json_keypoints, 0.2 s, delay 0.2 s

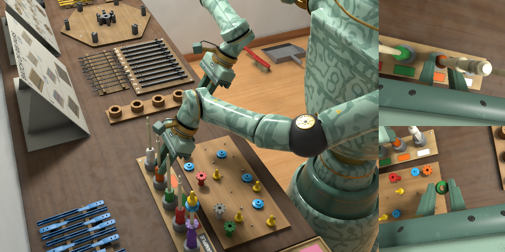R 453 -177 932, 50 1 -86, 1 -100 0, 23. L 626 -43 848, 50 0 -87, 1 -100 0, 22. Base. Camera 864 734 1706, -29 -69 -66, -92 38 0
{"right": {"points": [392.2, -178.3, 1036.2, 452.4, -156.1, 932.5, 452.8, -198.9, 932.4]}, "left": {"points": [566.1, -43.2, 951.9, 626.2, -64.4, 848.0, 625.9, -22.2, 847.8]}, "base": [0.0, 0.0, 0.000]}

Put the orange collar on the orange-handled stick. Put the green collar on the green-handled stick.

{"right": {"points": [392.2, -178.3, 1036.1, 452.4, -160.3, 932.5, 452.7, -194.7, 932.4]}, "left": {"points": [566.7, -43.1, 951.3, 626.7, -72.9, 847.4, 626.3, -13.6, 847.1]}, "base": [0.0, 0.2, 0.000]}
